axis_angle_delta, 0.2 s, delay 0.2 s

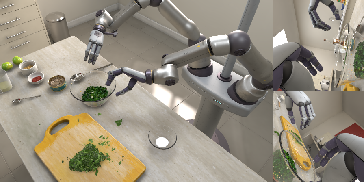R 635 -402 148, 61 18 -78, 45 73 52, 44, tips 16 21 137, 25 82 138, 5 82 138, -15 83 134. L 669 -177 142, 83 -19 -53, -14 84 -52, 44, tips 17 -21 137, 25 -82 138, 6 -82 138, -15 -83 134. Camera 1040 409 831, -45 -53 -72, -76 65 0

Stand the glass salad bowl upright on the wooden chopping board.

right position: 0.3 -0.3 -0.3; rotation: -0.88 0.22 0.41 1.2; gripper: 4.4; thumb: 0.0 0.0 0.0; index: 0.0 0.0 0.0; middle: 0.0 -0.1 0.0; ring: -0.1 0.1 0.0
left position: 0.3 -0.4 -0.4; rotation: 0.56 -0.79 0.24 2.1; gripper: 4.4; thumb: 0.0 0.1 0.0; index: 0.0 0.0 0.0; middle: 0.0 0.1 0.0; ring: 0.0 0.0 0.0
